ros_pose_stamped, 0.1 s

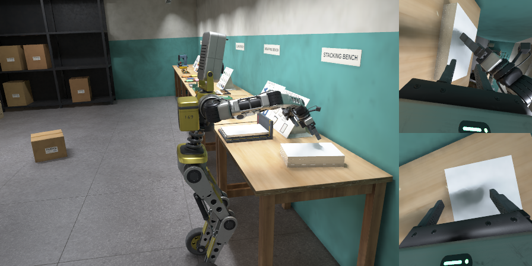R 651 -94 128, 48 -15 -86, -16 -98 9, 107. L 596 33 177, 19 -84 -51, -9 -53 84, 43. Base. Camera -162 -1706 700, 9 95 -30, 99 -10 -4
right_pose: {position: {x: 0.6511, y: -0.0936, z: 0.1276}, orientation: {x: 0.963, y: -0.066, z: 0.255, w: 0.062}}
right_gripper: {position: 0.1074}
left_pose: {position: {x: 0.5955, y: 0.0326, z: 0.1768}, orientation: {x: 0.869, y: 0.007, z: 0.105, w: 0.483}}
left_gripper: {position: 0.0432}
base: {forward: 0.0000, left: 0.0000, turn_left: 0.000}

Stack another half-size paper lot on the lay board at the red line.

right_pose: {position: {x: 0.6512, y: -0.0931, z: 0.1248}, orientation: {x: 0.963, y: -0.067, z: 0.255, w: 0.062}}
left_pose: {position: {x: 0.5954, y: 0.0333, z: 0.1742}, orientation: {x: 0.869, y: 0.007, z: 0.105, w: 0.483}}
